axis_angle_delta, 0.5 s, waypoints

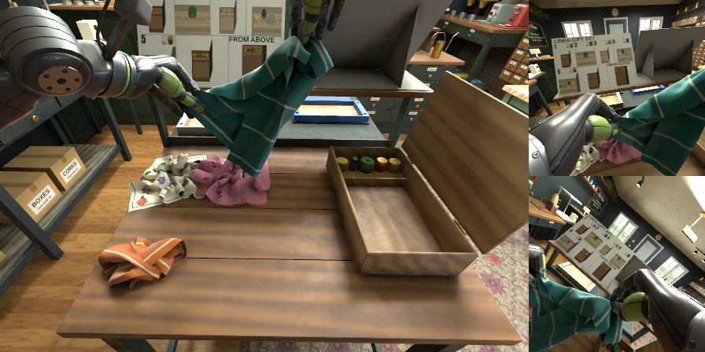R 514 -41 466, 42 8 -90, 89 17 43, 0, tips 16 44 124, 22 55 125, 3 51 124, -13 49 122, -28 50 109. L 530 129 346, 24 -56 -80, -97 -10 -23, 0, tips 13 -48 124, 22 -55 127, 2 -49 126, -13 -47 122, -28 -49 109. Base. Head 0 40. Camera 109 15 538, 76 -1 -65, 0 -100 1

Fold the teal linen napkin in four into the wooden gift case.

right position: -1.2 -2.2 0.0; rotation: -0.03 0.01 1.00 4.1; thumb: 0.3 2.8 -1.5; index: -0.2 -1.6 -0.7; middle: 0.1 -0.7 -0.4; ring: 0.0 0.1 -0.1; little: 0.0 0.0 0.0
left position: -1.7 -0.8 5.6; rotation: 0.87 -0.31 -0.39 17.8; thumb: 0.6 -2.8 -1.4; index: -0.3 2.3 -1.0; middle: 0.3 1.0 -0.6; ring: 0.0 0.0 0.0; little: 0.0 0.0 0.0
base: 0.0 0.0 0.0
